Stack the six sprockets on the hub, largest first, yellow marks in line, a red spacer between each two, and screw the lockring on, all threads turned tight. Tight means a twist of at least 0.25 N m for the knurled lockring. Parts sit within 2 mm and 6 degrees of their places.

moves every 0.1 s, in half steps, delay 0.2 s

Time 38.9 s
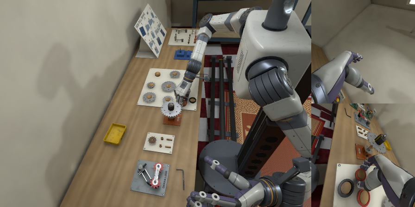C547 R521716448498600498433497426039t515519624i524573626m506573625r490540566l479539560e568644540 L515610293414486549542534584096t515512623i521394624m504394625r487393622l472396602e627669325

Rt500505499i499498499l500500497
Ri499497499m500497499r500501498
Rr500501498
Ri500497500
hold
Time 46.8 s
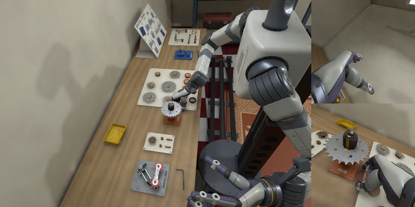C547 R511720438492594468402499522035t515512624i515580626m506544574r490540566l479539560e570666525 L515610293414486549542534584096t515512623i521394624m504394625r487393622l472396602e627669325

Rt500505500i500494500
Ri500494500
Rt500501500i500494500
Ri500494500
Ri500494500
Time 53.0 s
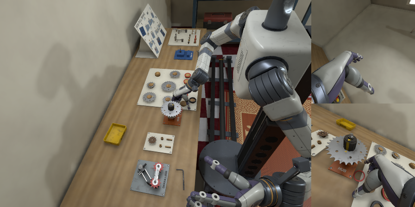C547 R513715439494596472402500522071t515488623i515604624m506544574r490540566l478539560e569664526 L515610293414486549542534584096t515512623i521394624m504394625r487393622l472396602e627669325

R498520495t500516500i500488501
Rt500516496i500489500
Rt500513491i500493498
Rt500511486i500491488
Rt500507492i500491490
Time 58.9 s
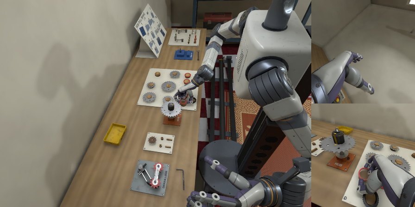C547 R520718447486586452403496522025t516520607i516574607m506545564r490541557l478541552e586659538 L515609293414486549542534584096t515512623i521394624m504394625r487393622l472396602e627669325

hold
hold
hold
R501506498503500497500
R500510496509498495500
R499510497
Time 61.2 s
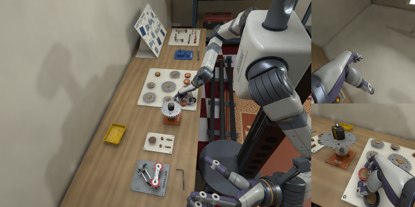C547 R520720446488589455402498521033t516514609i515580610m506545565r490541557l478541552e584660536 L515610293414486549542534584096t515512623i521394624m504394625r487393622l472396602e627669325

R499474502507484503500t500497505i501503505m500500505r500500504l500500503
R500482500512474503500t500497504m500499504r500500502l501500502
R500486500514468504500t500498504i500502504r500500502
R500488500515464505500t500497504e474464514
R500488500515462507500i500503504e472462514
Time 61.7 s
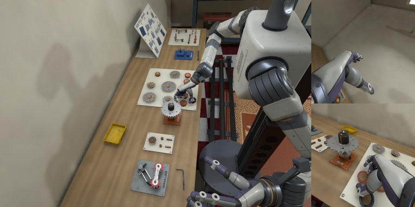C547 R520714447492591459401495509042t515508618i515587620m506543574r490541564l479539559e583656539 L515610293414486549542534584096t515512623i521394624m504394625r487393622l472396602e627669325

R497488501516462507500t502498504i500502503r500499501
R499490502517464506500t501498503i500502503
R500488500517464506500t500498502i500501501r500500501
R502488501515462505500t500497501i500502500
R500488500515462505500t500497500
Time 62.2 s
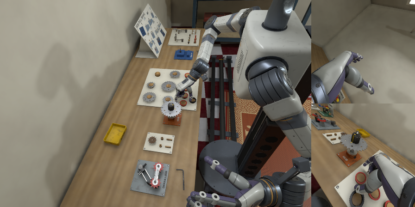C547 R520711447498596472404491473048t516504624i515591625m506543574r490540566l479539559e575646542 L515610293414486549542534584096t515512623i521394624m504394625r487393622l472396602e627669325

R500490500515462505500t499496500i500503500
R500490500517462506500
R500490500517464506500t499497500i500503500e462456502
R500488500517464506500t500498500
R502488501515464505500t500498500i500502500
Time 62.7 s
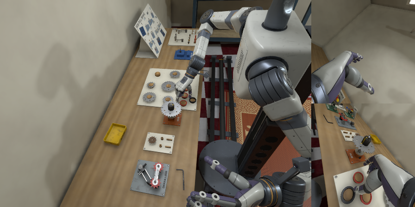C547 R521709448501599486419492442055t514499624i515595625m506543574r490540566l479539559e567637543 L515610293414486549542534584096t515512623i521394624m504394625r487393622l472396602e627669325

R502490501515466505500
R502492501514470504500
R500496500508482501500
R500498500502492501500
hold
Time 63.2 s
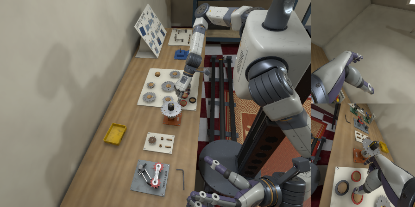C547 R521707448499600498436498423058t514497624i515597625m506543574r490540566l479539559e560629542 L515610293414486549542534584096t515512623i521394624m504394625r487393622l472396602e627669325

hold
hold
Ri501500500m500500501
Rt501498500i503503500m499501512
Rt501495500i505506500m498510532
Rt500492499i506508499m499538546
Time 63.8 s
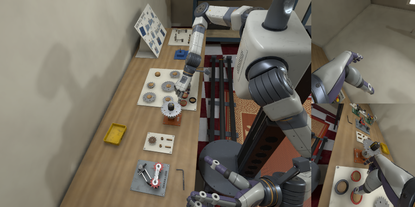C547 R521707449499600498437498422058t514497624i515597625m506543575r490540566l479539559e559627542 L515610293414486549542534584096t515512623i521394624m504394625r487393622l472396602e627669325

Ri506505499m501559535
Rm502543516
Rm502525501
Rm500510499
hold
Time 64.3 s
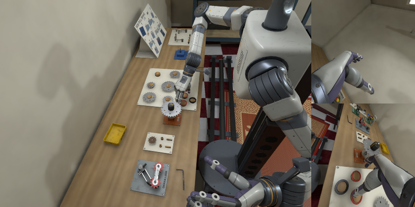C547 R521707449499600498437498422096t515488623i523606624m506596626r490540566l479539559e559627542 L515610293414486549542534584096t515512623i521394624m504394625r487393622l472396602e627669325

Rt500502501i500498501m500501500
R498502499m500499500
R498506499t500501500i500496501m500498500
R500506500t500503501i500495501m500497500r500500498l500500499
R500506500t500505501i500496500m500495500r499500500l500500501
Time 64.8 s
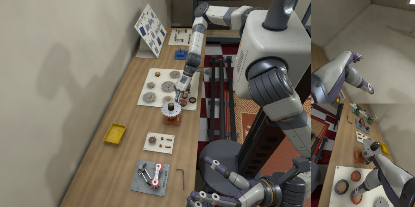C547 R521707448499600498437498422096t515490624i524604625m506605625r490540566l479539559e559628542 L515610293414486549542534584096t515512623i521394624m504394625r487393622l472396602e627669325

R500506500t500505501i500499500m500498500r500500499l500500499
R500506500t500503500i500497500m500496500r500500501l500500501
R500504500t500501500i500499500m500498500
R500504500t500502500i500498500m500497500r500500499l500500499
R501506498t500504500i500497500m500495500r500500501l501500500
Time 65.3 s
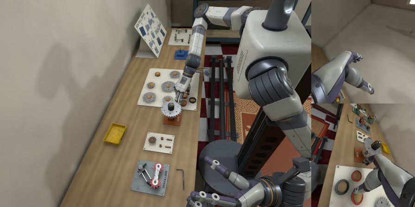C547 R521709449499600498437498422088t515496625i524598626m506599625r490540566l479539559e559629542 L515610293414486549542534584096t515512623i521394624m504394625r487393622l472396602e627669325

R501506498i500496500m500495500r500500501
R500506500t500503499i500496499m500495500r500500501l500500501
R499506502t500503499i500496499m500495500
R500506500t500504500i500496500m500496500
R500506500t500506500i500495500m500495500
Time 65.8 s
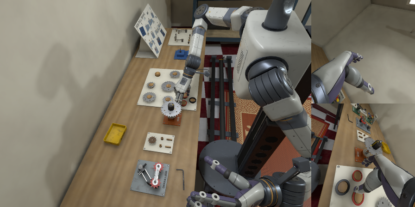C547 R521710448499600498437498422077t515501624i523592625m506593625r490540567l479539560e559630541 L515610293414486549542534584096t515512623i521394624m504394625r487393622l472396602e627669325

R500504500m500498500r500500499l500500499
R500506500t500504500i500495500m500496500
R500506500t500503500i500497500m500498500
R500506500t500504500i500497500m500497500r500500498l501500499
R500504500t500501500m500499500r500500501l501500501
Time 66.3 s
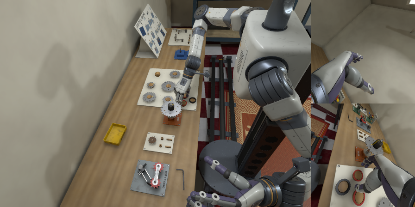C547 R521711448499600498437498422063t515507624i523585625m506586625r490540566l478539559e559631541 L515610293414486549542534584096t515512623i521394624m504394625r487393622l472396602e627669325

R500506500t500504500i500497500m500498500r500500499l500500499
R500510500t500504500i500496500m500495500r500500501l500500501
R500516500t500501500i500499500m501500500
R500522500t500503500i500498500m500498500r500500499l501500500
R500522500t500499500i500500501m501500500r500500501l501500500
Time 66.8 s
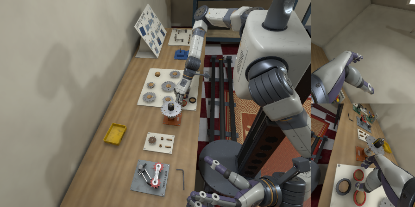C547 R521713448499600498437498422054t515512624i523581625m506582625r490540565l479539559e559632541 L515610293414486549542534584096t515512623i521394624m504394625r487393622l472396602e627669325

R500514500t500503500i500498500m500498500r500500499l500500499
R500506500t500503500i500498500m500498500r500501498l500500498
Rt500501500i501500500m499500500r500500501l500500501
Rt500499500i500501500m500499500
Rt500504500i500495500m500495500
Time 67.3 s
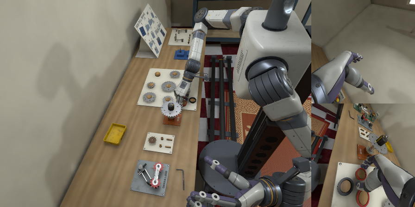C547 R521717448499600498437498422050t515515624i523579625m506581625r490540564l479539558e559634540 L515610293414486549542534584096t515512623i521394624m504394625r487393622l472396602e627669325

Ri500495500
Ri500495500m500495500
Rt500504500i500495500m500495500
Ri500495500m500495500
Rt500499500i500499500m500499500
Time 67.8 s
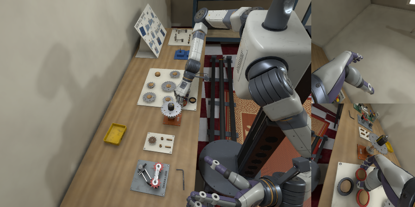C547 R521717448499600498437498422041t515518624i524574625m506575625r490540567l479539560e559634540 L515610293414486549542534584096t515512623i521394624m504394625r487393622l472396602e627669325

R500500500t500503499i500499499m500499499r500500498l500500498
Rr500500497
Rt500505500i500497500m500498500l500500497
Rt500504500r500501498
Ri499497500r500501498l500501498
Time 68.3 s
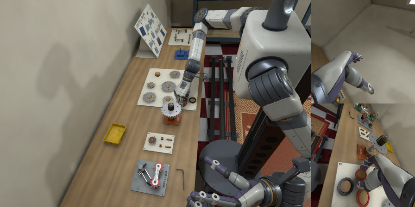C547 R521717448499600498437498422040t515519624i524573625m506574625r490540564l479539558e559634540 L515610293414486549542534584096t515512623i521394624m504394625r487393622l472396602e627669325

hold
hold
R501492498
R501480498
R501458498500504500500e495472506
R500440500500506500500e499466508
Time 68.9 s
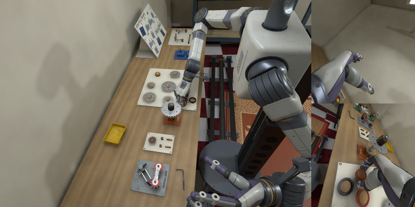C547 R521716448499600498437498422039t515519624i523573626m506574626r490541562l478540556e559633540 L515610293414486549542534584096t515512623i521394624m504394625r487393622l472396602e627669325

R500422500500510500500e501458512
R498410499500510500500e505458513
R497404497500512500500e500452511
R495406491501512498500e492458503
R484410477501514498500e472462489
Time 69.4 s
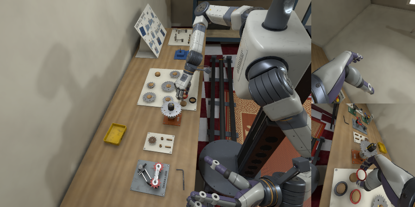C547 R521698448498600498432497427039t515519624i523573626m506574626r490541562l478540556e560623543 L515610293414486549542534584096t515512623i521394624m504394625r487393622l472396602e627669325

R472424461500516500500e448468470
R453454439502514501500e422486449
R442484424502514501500e409510428
R437508417500512500500e412522418
R440520420500512500500
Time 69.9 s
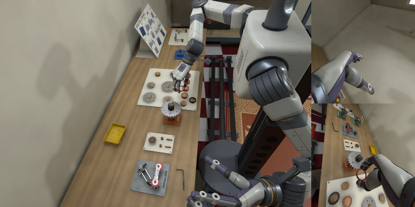C547 R515681441498600499424498435039t515519624i523573626m506574626r490541562l478540556e550617538 L515609293414486549542534584096t515512623i521394624m504394625r487393622l472396602e627669325

R451522438500510500500
R467520457499508502500
R483512479
hold
R500500500
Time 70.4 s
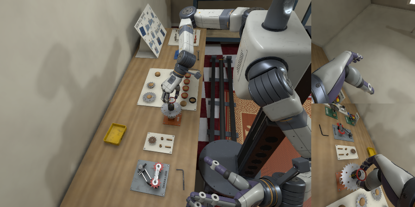C547 R502685423498600499418498443039t515519624i523573626m506574626r490541562l478540556e533624519 L515610293414486549542534584096t515512623i521394624m504394625r487393622l472396602e627669325

hold
hold
R500512500501500503500
R501524498503500503500
R503532499
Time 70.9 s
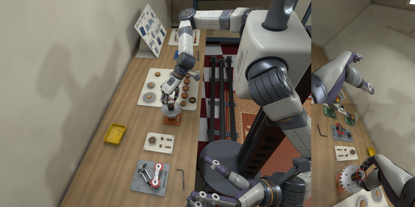C547 R501686423497600499418497443039t515519624i523573626m506574626r490541562l478540556e533624519 L515610293414486549542534584096t515512623i521394624m504394625r487393622l472396602e627669325

R500530500
R502520501
R504512500
R502504501
R498502504
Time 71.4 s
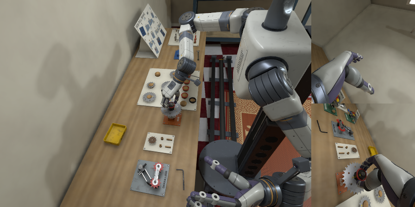C547 R502692423496600500418497443039t515519624i523573626m506574626r490541562l478540556e533629519 L515610293414486549542534584096t515512623i521394624m504394625r487393622l472396602e627669325

R497500503
R496500500
R497502497
R500502496
R503502497e498498499
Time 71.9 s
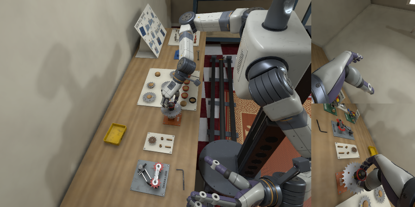C547 R501692423496600500418497443039t515519624i523573626m506574626r490541562l478540556e533629519 L515610293414486549542534584096t515512623i521394624m504394625r487393622l472396602e627669325

R504500500e498494499
R503500503t502504500m500497499
R500500504
R497500503
R496500500
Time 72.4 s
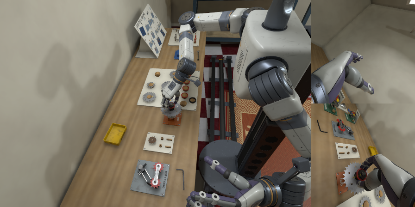C547 R501692423496600500418497443039t516520625i523573626m506574626r490541562l478540556e533628519 L515610293414486549542534584096t515512623i521394624m504394625r487393622l472396602e627669325

R499500497
R502500496t499504499m500498499
R503502497
R504502500
R503500503
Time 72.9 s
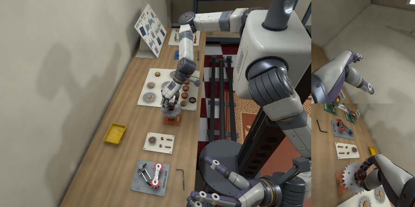C547 R501692422496600500418497443039t516519625i523573626m506573625r490541562l478540556e533628518 L515610293414486549542534584096t515512623i521394624m504394625r487393622l472396602e627669325

R500500504
R497500501
R496502500
R498502499
hold
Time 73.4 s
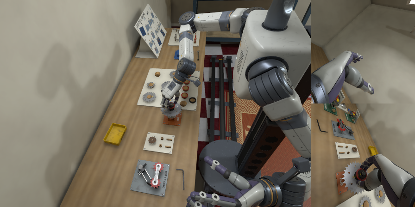C547 R501692423496600500418497443039t515519624i523573626m506574625r490541562l478540556e533628518 L515610293414486549542534584096t515512623i521394624m504394625r487393622l472396602e627669325

R503500499
hold
hold
hold
R500508500
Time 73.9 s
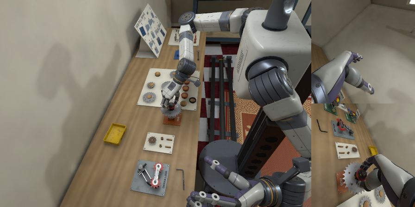C547 R501693423496600500418497443039t515519624i523573626m506574625r490541562l478540556e533629518 L515610293414486549542534584096t515512623i521394624m504394625r487393622l472396602e627669325

R500514500
R500518500
R500516500
R500512500
R500508500
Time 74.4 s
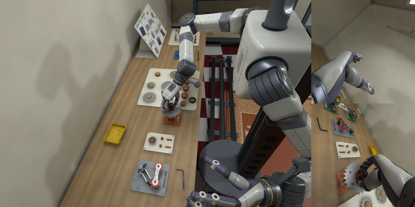C547 R501696423496600500418497443039t515519624i523573626m506574625r490541562l478540556e534631518 L515610293414486549542534584096t515512623i521394624m504394625r487393622l472396602e627669325

hold
Rt500503500i500498500m500499500
Rt500501500i500499500
Rt500499500i500501500m500501500
Rt500497500i500504500m500503500
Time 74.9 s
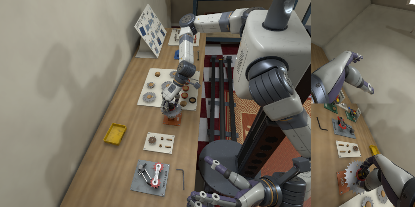C547 R501696423496600500418497443040t515519624i524573626m506574625r490541562l478540556e534631518 L515610293414486549542534584096t515512623i521394624m504394625r487393622l472396602e627669325

Rt500495500i500506500m500505500
Rt500493500i500507500m500506500r500500502l500500501
Rt500492500m500504500l500500502
Ri500502500
R502500501t501495500r500500502l500500502
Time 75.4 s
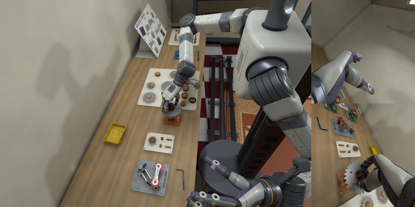C547 R501696422496600500418497443052t515514624i524581626m506581625r490541564l478540557e534631518 L515610293414486549542534584096t515512623i521394624m504394625r487393622l472396602e627669325

R502484501
R502466501
R499454502t500502500l501499501e494468504
R499458502t500503500e494468504
R500474500t500503500
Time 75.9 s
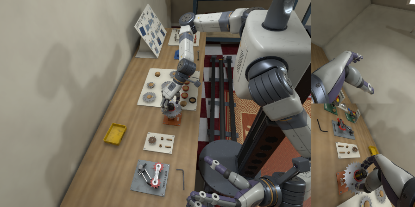C547 R501691423496600500418497443057t515509624i524581626m506581625r490541565l478540559e533628519 L515610293414486549542534584096t515512623i521394624m504394625r487393622l472396602e627669325

hold
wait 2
Rt499499500i500503499
Rt499488501i500515498m500509500r499501504l500500501
Rt497471497i499528494m499526496r498507527l500499514
Rt499463489i498536487m498536490r495542548l497519540
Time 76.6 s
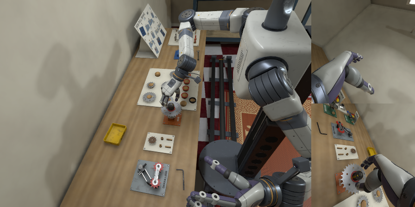C547 R501688423496600500418497443056t515511624i524583625m506581625r490541566l479539560e533625519 L515610293414486549542534584096t515512623i521394624m504394625r487393622l472396602e627669325

Rt502469484i498531485m498537484r494579535l492561538
Rt501480485i498520488r499578508l488582507
Rt501490491m499512493r502541493l493559486
Rr503515493l499525484
Ri500501499m500501499r501507496l501509491
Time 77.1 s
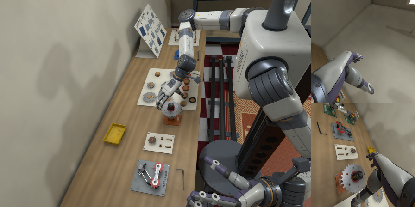C547 R501688423496600500418497443096t514466609i521628608m504628610r486621610l469610597e533625519 L515610293414486549542534584096t515512623i521394624m504394625r487393622l472396602e627669325

R500494504500504500500t500501501i500499501m500499501r500504498l501504496
R500482515500510500500m500499501
R499486537500518500500t500502501i500498501r500498502l501498502
R498506567499526497500t500503502i500498502m500498501
R500526592499532497500t500504504i500498502m500497502r500496503l501497503e552510559
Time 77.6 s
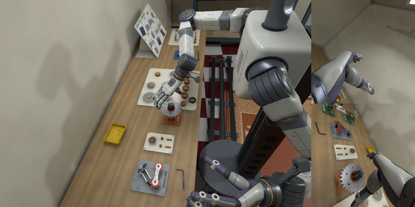C547 R501685425496600500416497446096t515465607i521629608m504629609r487629606l469624585e534625521 L515610293414486549542534584096t515512623i521394624m504394625r487393622l472396602e627669325

R500534603499534497500t500501501i500499500m500499500e562510563
R499534605499536497500t500500501i500495504m500496504r500496503e564510557
R500534603499536497500t500503503m500495504l501499501e567508556
R500534603499534497500m500495504r500496504
R500534601499534497500t500504503i500496503m500496503l500499501
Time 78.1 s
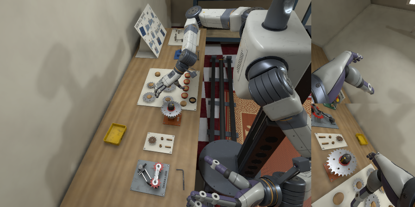C547 R501692448498600500404498472096t515468610i521624612m504626613r488624610l471621588e549627536 L515610293414486549542534584096t515512623i521394624m504394625r487393622l472396602e627669325

R498532602499534497500t500503502i500495504m500495504r500495503l501495506
R499532605499534497500t500503501e561496534
R498536598499534497500t500502501i501495503m500495503r500496503l501498502
R499542585499534497500t500503502r500497502l500497503
R501546562499530497500t500504503i500497502m500497502r500497502l500496503
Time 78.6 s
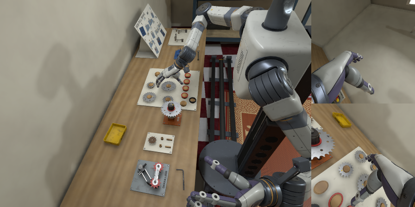C547 R501700474501600498400501502096t515474615i521618617m504618618r488618614l472616594e566628545 L515609293414486549542534584096t515512623i521394624m504394625r487393622l472396602e627669325

R500544535501522498500t500504502
R498532514501514498500t500503502i499500500m500500501
R499516502t500502501i500498501m500499501
Ri500499500
Rt500502500i500498501
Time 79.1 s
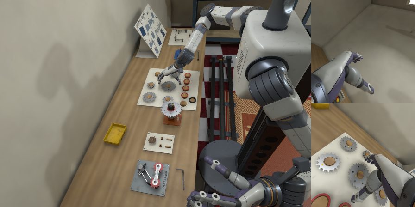C547 R501710485502600498402503522096t515479618i521614619m504615621r488615617l472611597e569631546 L515610293414486549542534584096t515512623i521394624m504394625r487393622l472396602e627669325

Rt500501500i500501500
Rt500499500m500501499
Rt500499500
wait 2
R497516501
R494530504
R495538502e491514491
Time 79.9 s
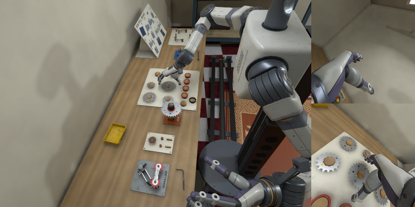C547 R501710485502600498402503522096t515480618i521614620m504615620r488615617l472612597e569631546 L515610293414486549542534584096t515512623i521394624m504394625r487393622l472396602e627669325

R497532501e492510494
R500520500
R502510501
R505502498
R508500497
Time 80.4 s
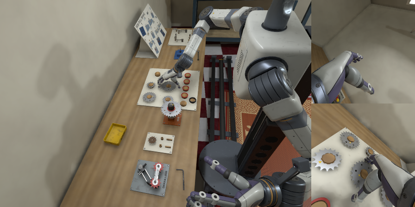C547 R500718485502600498402503522096t515480618i521614620m504615620r488615617l472612597e567634544 L515610293414486549542534584096t515512623i521394624m504394625r487393622l472396602e627669325

hold
hold
hold
Rt500511506i500487506m500488505r500488505l500489508
hold
Rt500512504i500487504m500489503r500489503l501490506
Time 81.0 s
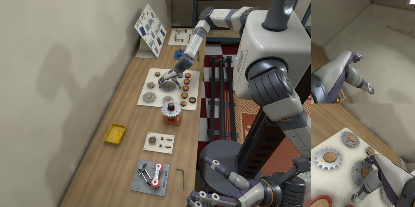C547 R501718485502600498402503522096t515480619i521614620m504614621r488614617l472611597e568635544 L515610293414486549542534584096t515512623i521394624m504394625r487393622l472396602e627669325

Rt500510501i500501499m500504498r500488501l501493504
Rt500507501m500505498r499500500l500493503
Rt500502500r500502500l500498501
Rt500492498i500499500m500499501r500502501l500507497
Rt500494499i500497501
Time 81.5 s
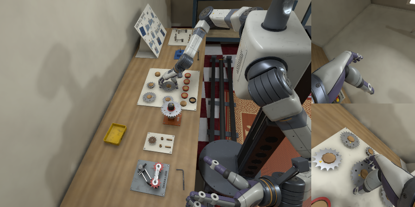C547 R501718485502600498402503522096t515496624i521609622m504611623r487604621l472595607e568635544 L515610293414486549542534584096t515512623i521394624m504394625r487393622l472396602e627669325

Rm500498501r501498501
Rr501499500
Rm500499500
Rt500504502i500492504m500494502l500497502
Rt500505502l500496502
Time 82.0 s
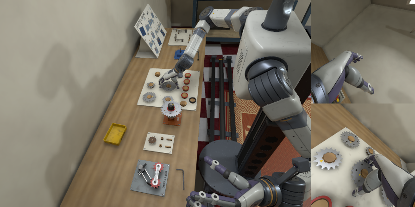C547 R501718485502600498402503522096t515491623i521609622m504609624r488606621l472603603e568635544 L515610293414486549542534584096t515512623i521394624m504394625r487393622l472396602e627669325

hold
R504502500t500503501m500495501r500499500
R504502500t500509502i499490503m500494501r500498501
R502502501t500517503i499486504m500492501r500497501
Rt500519502i499484504m500491501r500497501
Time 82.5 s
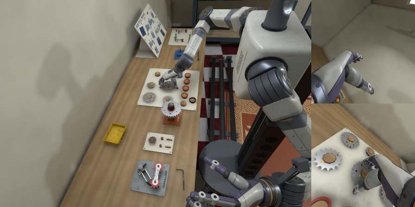C547 R501717485502600498402502522096t516496625i522607624m504606625r488605622l472599605e567634544 L515610293414486549542534584096t515512623i521394624m504394625r487393622l472396602e627669325

Rm500491501
R502504501t499518502
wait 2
R500502500
R496502500
R496500500
